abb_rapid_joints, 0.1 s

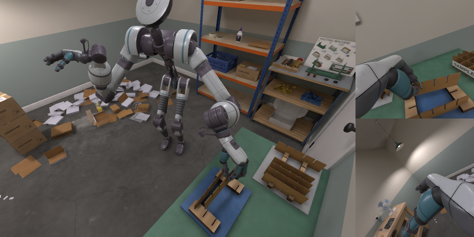R joints 62 27 -11 142 137 115 -77, 610 -407 443, 92 -33 -22, -33 -94 7, 119, tips 21 -14 152, 30 130 154, 6 130 155. L joints 53 47 0 102 10 -94 71, 755 625 162, 31 4 -95, -34 -93 -15, 0, tips 21 -47 152, 30 -64 154, 6 -66 154. Torso joints 434. Base. Camera 1141 563 793, -68 -29 -67, -37 93 -3
T_ROB_R: MoveAbsJ [61.7,26.6,-10.9,141.8,136.8,115.2,-77.4], vmax, fine, tool0;
T_ROB_R: g_MoveTo 119.0;
T_ROB_R: Set_thumb [21.3,-13.6,151.9];
T_ROB_R: Set_index [30.0,129.6,153.6];
T_ROB_R: Set_middle [5.7,130.2,154.5];
T_ROB_L: MoveAbsJ [52.5,46.6,-0.4,101.8,10.1,-94.2,71.0], vmax, fine, tool0;
T_ROB_L: g_MoveTo 0.0;
T_ROB_L: Set_thumb [21.5,-46.6,152.5];
T_ROB_L: Set_index [30.1,-63.9,154.2];
T_ROB_L: Set_middle [5.8,-66.4,153.7];
Set_torso [433.9];
Set_base [0.0,0.0,0.0];

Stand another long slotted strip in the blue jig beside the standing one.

T_ROB_L: MoveAbsJ [52.1,45.8,-0.2,101.1,9.6,-94.2,71.8], vmax, fine, tool0;
T_ROB_L: Set_thumb [23.5,-60.9,147.7];
T_ROB_L: Set_index [29.4,-53.4,150.0];
T_ROB_L: Set_middle [6.1,-61.8,151.6];
Set_base [0.0,-0.1,0.0];
